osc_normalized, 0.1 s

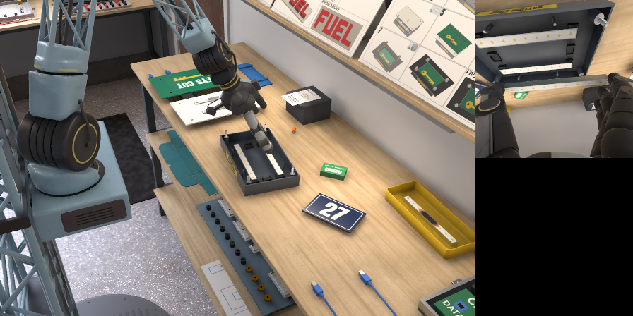R 607 124 106, 49 -3 -87, 21 97 9, 152, tips 0 -104 169, 30 104 171, 0 95 175, -30 97 174. Camera 98 -1019 869, 29 77 -57, 93 -37 -2

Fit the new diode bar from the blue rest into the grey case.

[-0.036, -0.072, -0.031, 0.000, 0.000, 0.000, -1.00, 0.000, 0.000, 0.000, 0.000, 0.000, 0.000, 0.000, 0.000, 0.000, 0.000, 0.000, 0.000]
